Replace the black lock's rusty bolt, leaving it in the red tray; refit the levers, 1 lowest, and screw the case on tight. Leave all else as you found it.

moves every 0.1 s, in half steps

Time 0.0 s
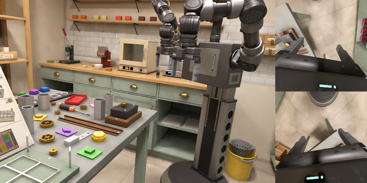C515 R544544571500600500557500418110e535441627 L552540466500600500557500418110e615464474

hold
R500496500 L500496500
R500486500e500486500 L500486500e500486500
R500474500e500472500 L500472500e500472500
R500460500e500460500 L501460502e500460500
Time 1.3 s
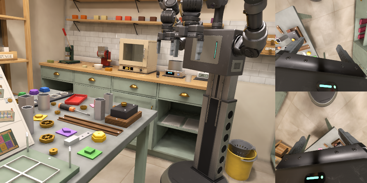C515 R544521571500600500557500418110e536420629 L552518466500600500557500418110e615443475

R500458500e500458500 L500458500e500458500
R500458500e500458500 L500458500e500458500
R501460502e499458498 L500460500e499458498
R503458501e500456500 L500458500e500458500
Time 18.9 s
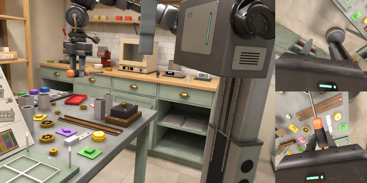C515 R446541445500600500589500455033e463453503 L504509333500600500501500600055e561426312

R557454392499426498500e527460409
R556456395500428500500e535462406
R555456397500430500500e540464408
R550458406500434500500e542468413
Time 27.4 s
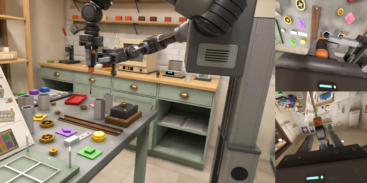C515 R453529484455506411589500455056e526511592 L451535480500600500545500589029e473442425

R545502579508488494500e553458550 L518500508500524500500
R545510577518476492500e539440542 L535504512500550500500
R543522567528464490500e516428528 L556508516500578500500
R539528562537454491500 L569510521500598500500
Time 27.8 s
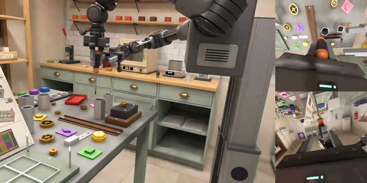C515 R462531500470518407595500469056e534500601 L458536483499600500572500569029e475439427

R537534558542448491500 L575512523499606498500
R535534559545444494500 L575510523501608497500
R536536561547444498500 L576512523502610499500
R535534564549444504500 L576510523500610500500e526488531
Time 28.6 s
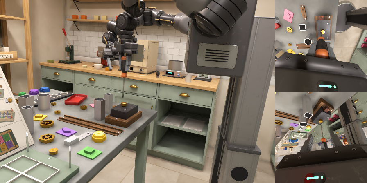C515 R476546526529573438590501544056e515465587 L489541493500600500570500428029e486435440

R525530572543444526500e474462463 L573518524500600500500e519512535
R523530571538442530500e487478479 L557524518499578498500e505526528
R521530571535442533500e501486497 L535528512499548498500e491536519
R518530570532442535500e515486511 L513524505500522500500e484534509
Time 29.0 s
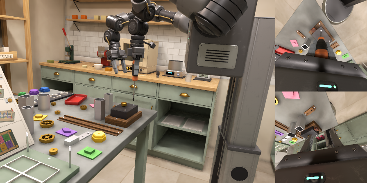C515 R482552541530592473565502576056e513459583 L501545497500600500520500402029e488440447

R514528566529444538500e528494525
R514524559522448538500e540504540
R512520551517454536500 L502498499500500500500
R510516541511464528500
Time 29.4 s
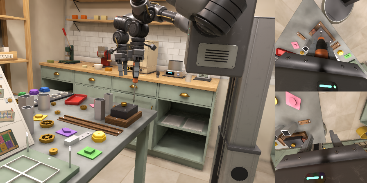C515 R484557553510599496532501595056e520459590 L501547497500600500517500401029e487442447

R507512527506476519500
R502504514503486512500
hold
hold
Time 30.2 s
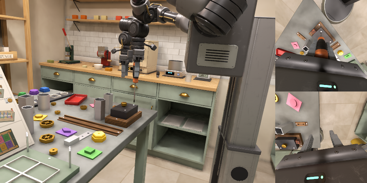C515 R485559557500600500520500598056e524460594 L501547497500600500517500401029e487442447

L499510498
L499518498
L499522498
L500518500500492500500e484528498
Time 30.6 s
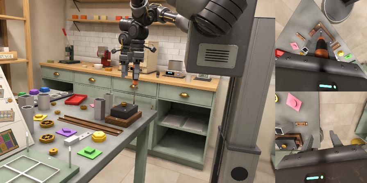C515 R485559557500600500521500598056e524460594 L501550497500600500517500401029e486444448

L502510499500452500500e475538493
L502508499502410499500
L502508499502386499500
L500508500501380497500
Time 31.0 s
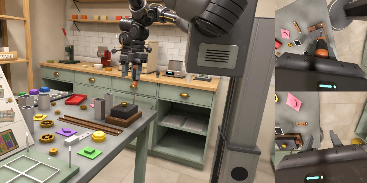C515 R485559557500600500521500598056e524460594 L501550496499600500564500423029e482450447

L500508500501378497500
L501506502502380499500
L503506501500380500500
L503506501500378500500e494518500
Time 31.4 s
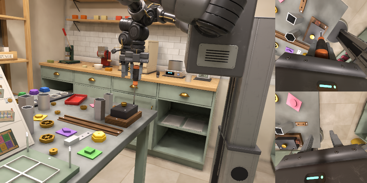C515 R485559557500600500521500598056e524460594 L502551497500600500600500498029e479456446

L501506502502378499500
L501506502502380499500
L499506503502380499500e492520497
L499506503502378499500e497508499
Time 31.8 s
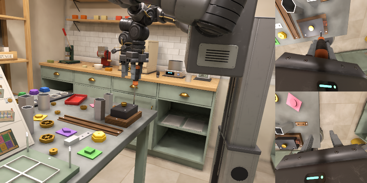C515 R485559557500600500521500598056e524460594 L502550497500600500567500575029e478459445

L499506503500378500500e500498500
L499506503500380500500
L499506503500380500500e501500502
L498506501500380500500e500500500
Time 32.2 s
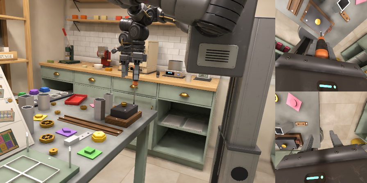C515 R485559557500600500521500598056e524460594 L502550497500600500487500599029e478459446

L498506501500380500500e500500500
L500506500500380500500e500502500
L500506500500378500500
L500506500500380500500e501502502
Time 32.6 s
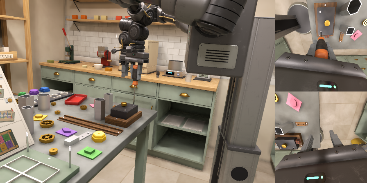C515 R485559557500600500521500598056e524460594 L501550497500600500416500555029e478459446

L497504499500380500500
L499504498500386500500e495512498
L500504500500426500500
hold
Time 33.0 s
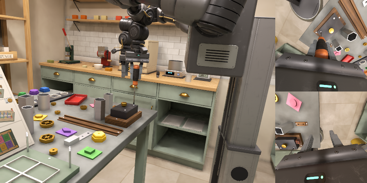C515 R485559557500600500521500598056e524460594 L501550497500600500401500485029e477460445

L500506500500494500500
hold
hold
L499492498e503482497
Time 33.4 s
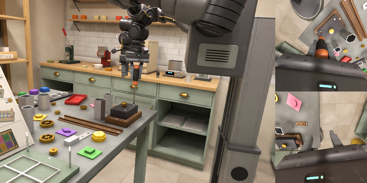C515 R485559557500600500521500598056e524460594 L501550497499600500402499483029e477461446

L499480498499508498500e507470497
L500480500499548498500e507466495
L503490501502590499500e508472499
L503496501502614499500e512472502
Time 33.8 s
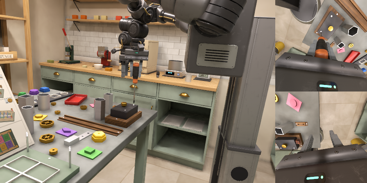C515 R485559557500600500521500598056e524460594 L501548497500600500401500515029e479455445

L502500499500620500500
L500500500500620500500
L500500500500620500500
L502498499500618500500e517470504
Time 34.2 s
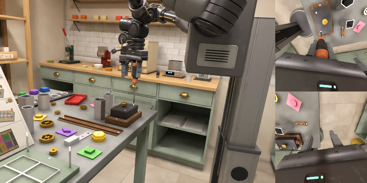C515 R485559557500600500521500598056e524460594 L501548497500600500446501584029e481450446

L501498497501620502500
L501498497502618499500
L502500499502618499500
L499500498500618500500e520472507
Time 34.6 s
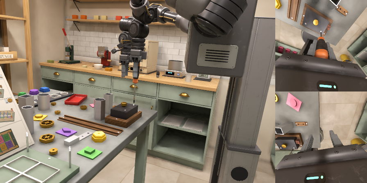C515 R485559557500600500521500598056e524460594 L502548497500600500528500596029e485445447

L499500498500620500500e518478506
L500498500500620500500e502494499
L502500499500620500500
L499498498500620500500e497502497
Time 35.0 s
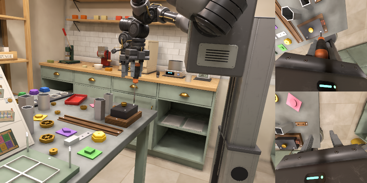C515 R485559557500600500521500598056e524460594 L502548497500600500591500541029e487442448

L498500496500620500500
L499500498502620499500e497502497
L499500498500620500500e497500499
L500498500500620500500e497502499
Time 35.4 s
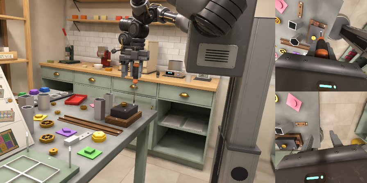C515 R485559557500600500521500598056e524460594 L501548497500600500591500458029e486442447

L500500500500620500500e500502500
L500504500500620500500e498504501
L500510500500610500500e496508502
L498516501500572500500e495514504
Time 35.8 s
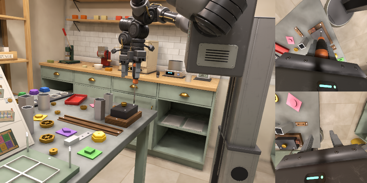C515 R485559557500600500521500598056e524460594 L501549497500600500529500404029e486443447

L499518498500520500500e495516504
L499510498500458500500
L502504499500408500500
L502504499500384500500
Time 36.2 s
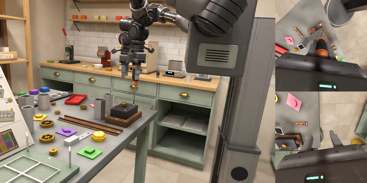C515 R485559557500600500521500598056e524460594 L501550497499600500547500412029e484446448

L502504499502380499500
L500504500501378497500
L501504502501378497500
L503504501502378499500
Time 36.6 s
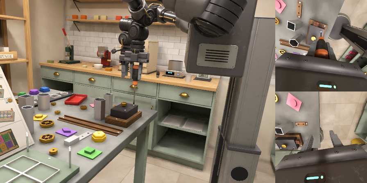C515 R485559557500600500521500598056e524460594 L501550497500600499597500477029e481452446

L503504501500378500500e488526496
L501504502502380499500
L501504502502378499500e492516497
L501504502502378499500
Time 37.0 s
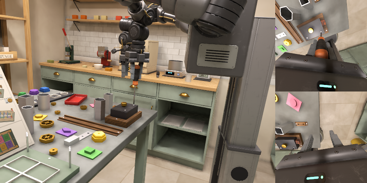C515 R485559557500600500521500598056e524460594 L502550497500600500581500559029e479457446

L499504503502378499500
L499504503500378500500e496510500
L499504503500378500500e501500502
L499504503501378502500
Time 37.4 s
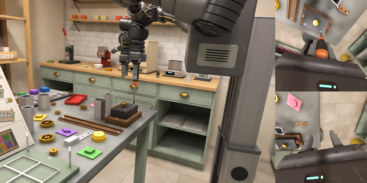C515 R485559557500600500521500598056e524460594 L502550497500600499508500600029e478458446

L498504501501378502500e500502500
L498504501502380499500
L498504501500378500500e500500500
L498504501500378500500e500500500
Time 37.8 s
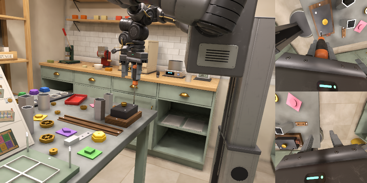C515 R485559557500600500521500598056e524460594 L501550497500600500431500572029e478459446

L498504501500378500500e500500500
L499504498501378502500e499498498
L499504498500386500500
L499504498500426500500
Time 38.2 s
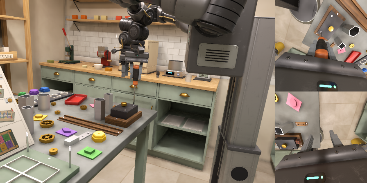C515 R485559557500600500521500598056e524460594 L501550497500600500400500496029e478459445

L500504500500468500500
hold
L500504500
hold
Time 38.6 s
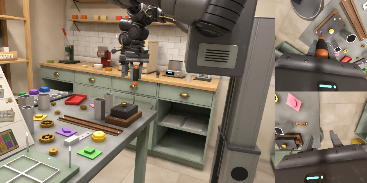C515 R485559557500600500521500598056e524460594 L501550497500600500401500483029e477460445

L500496500
L500484500
L500478500500526500500
L500486500500570500500e511468500
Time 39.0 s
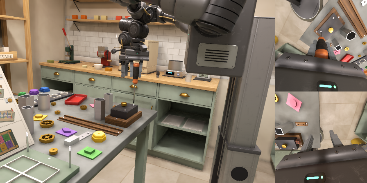C515 R485559557500600500521500598056e524460594 L501548497500600500400500496029e478458445

L502494499500606500500
L502498499500618500500
L502500499500620500500
L500500500500618500500e515472505
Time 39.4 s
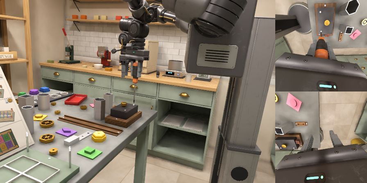C515 R485559557500600500521500598056e524460594 L501547497500600500430500571029e480453445

L500498500500618500500
L502498499500620500500
L501500497500618500500
L501500497500618500500e517472504
